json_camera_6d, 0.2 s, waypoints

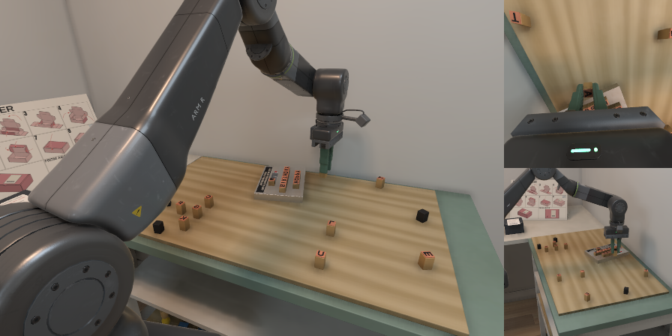R 205 -2 795, 3 92 39, -55 34 -76, 17. Camera 423, -4 -91 -41
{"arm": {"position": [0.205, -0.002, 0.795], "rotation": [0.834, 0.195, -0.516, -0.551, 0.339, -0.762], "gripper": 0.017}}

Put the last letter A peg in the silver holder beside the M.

{"arm": {"position": [0.163, -0.007, 0.809], "rotation": [0.988, 0.027, -0.149, -0.148, 0.395, -0.907], "gripper": 0.000}}
